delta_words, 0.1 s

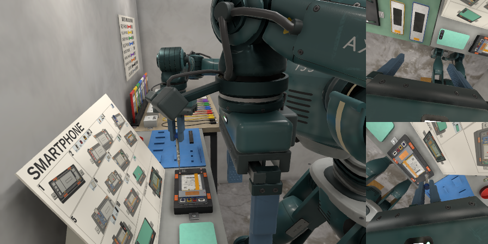R -31 281 639, 1 100 0, -92 1 38, 13. L 65 197 247, 0 100 0, -1 0 100, 110. Base. Camera 1248, -2 35 94, 100 5 0

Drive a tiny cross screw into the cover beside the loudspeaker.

R down 2 close 13
